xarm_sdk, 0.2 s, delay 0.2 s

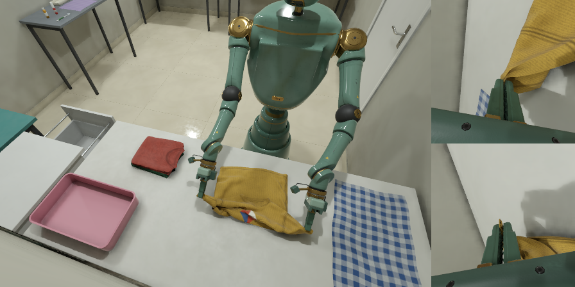R 742 -213 88, 77 1 -64, -64 0 -77, 4. L 738 228 82, 77 1 -64, -64 0 -77, 2. Base. Camera 1112 9 964, -58 -23 -78, -32 95 -3
right.set_servo_cartesian([741.7, -213.4, 87.7, -129.7, 0.3, -89.7])
right.set_gripper_position(30)
left.set_servo_cartesian([737.9, 227.7, 81.6, -129.9, 0.3, -89.5])
left.set_gripper_position(18)
base.move(0.0, 0.0, 0.0)

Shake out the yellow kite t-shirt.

right.set_servo_cartesian([744.9, -214.2, 69.6, -129.7, 0.3, -89.7])
right.set_gripper_position(5)
left.set_servo_cartesian([740.3, 227.5, 64.1, -130.0, 0.3, -89.5])
left.set_gripper_position(0)
base.move(-0.1, 0.0, 0.0)
